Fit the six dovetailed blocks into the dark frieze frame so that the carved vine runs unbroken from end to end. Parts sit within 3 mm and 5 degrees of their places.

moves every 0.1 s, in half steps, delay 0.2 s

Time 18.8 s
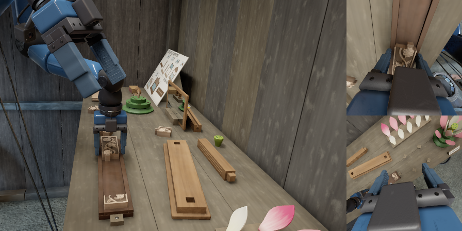C518 R476525358556582491484500401094e379523374 L457599448500600500404500472068e386523480

L500476500
L505460510500496500500
L516444527500486500500
L535450550500470500500
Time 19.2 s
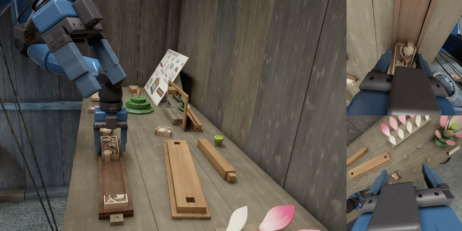C518 R476525358556582491484500401094e379523374 L457596448500600500404500472068e386523480

R500500500 L555472578500454500500
L568488597500446500500
L570496603500442500500
L570500603502440500500
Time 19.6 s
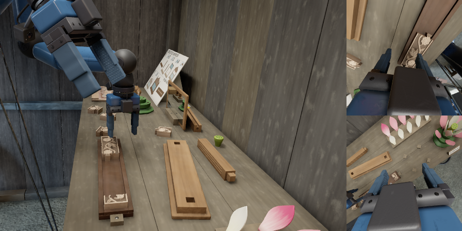C518 R476525358556582491484500401094e379523374 L466587461500600500415500448068e388523480

L570500601502440500500
L570500601502440500500
L572500603500440500500
L568502597500444500500
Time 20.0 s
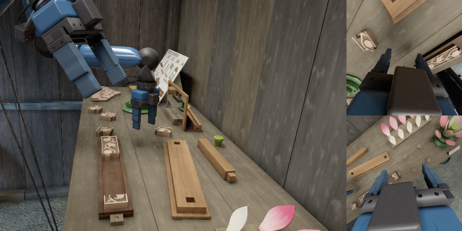C518 R476525358556582491484500401094e379523374 L482587484500600500446500416068e400522481

L561506588502450500500
L546514567502462498500
L527520542502476498500
L513522519502488500500
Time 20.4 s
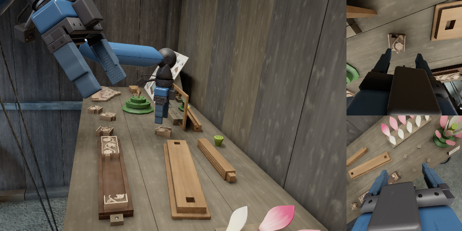C518 R476525358556582491484500401094e379523374 L495588504500600500483499402068e416517487

L504516506
L500508500
L500506500
hold
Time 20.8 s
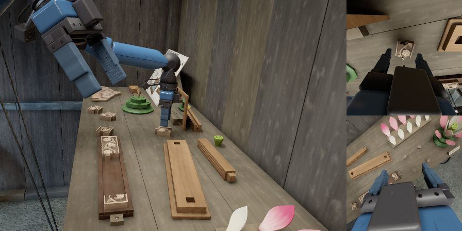C518 R476525358556582491484500401094e379523374 L498592508500600500491500400068e422514490

L500500500
hold
hold
L498512498
L498526498
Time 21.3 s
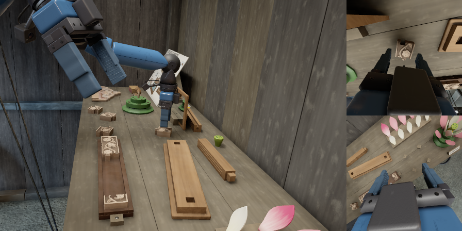C518 R476525358556582491484500401094e379523374 L498593508500600500491500400068e422514490

L500536500
L500538500
L500528500
L500514500500500500460
